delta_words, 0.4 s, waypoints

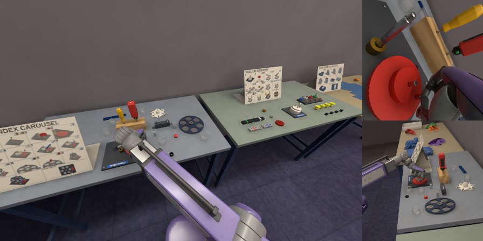R -240 610 471, 35 93 8, -38 6 92, 0, tips 16 42 100, 20 51 99, 7 32 70, -8 29 64, -17 31 57. Base. Camera 644, 0 67 74, 100 0 0

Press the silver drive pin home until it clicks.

R right 1 down 2 near 2 tipright 1t504519489i504484489m500500500r500500499l500500500
